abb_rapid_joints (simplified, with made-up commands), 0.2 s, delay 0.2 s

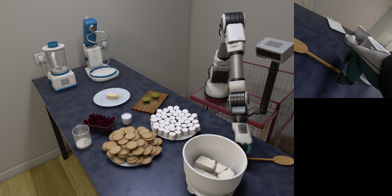R joints -35 26 6 116 26 -4 -28, 736 308 36, 7 6 -100, 76 65 9, 15, tips 17 26 106, 17 68 108, 6 44 75, -10 40 66. Camera 1478 556 739, -56 -65 -51, -74 67 -5
MoveAbsJ [-34.9,26.1,6.1,115.7,25.9,-4.5,-27.7], v10, fine, tool0;
g_MoveTo 14.9;
Set_thumb [17.0,26.0,106.5];
Set_index [17.2,68.2,107.6];
Set_middle [6.2,43.6,74.6];
Set_ring [-10.1,40.2,66.3];

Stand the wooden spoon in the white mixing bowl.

MoveAbsJ [-34.4,26.2,6.5,115.9,25.7,-4.7,-27.7], v10, fine, tool0;
g_MoveTo 14.7;
Set_thumb [17.1,25.4,106.8];
Set_index [17.0,67.7,107.8];
Set_middle [6.2,43.6,74.9];
Set_ring [-10.1,39.9,65.8];
